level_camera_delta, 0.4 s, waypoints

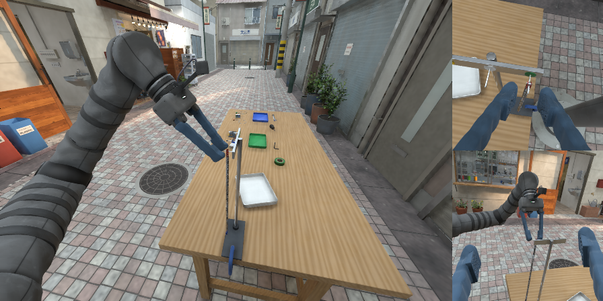R 265 48 133, -88 7 47, 43 -29 86, 124. L -18 207 333, 63 77 -12, -18 0 -98, 27. Camera 599, 0 53 85, 100 0 0

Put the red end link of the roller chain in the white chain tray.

R500500500 L511507498500500500500
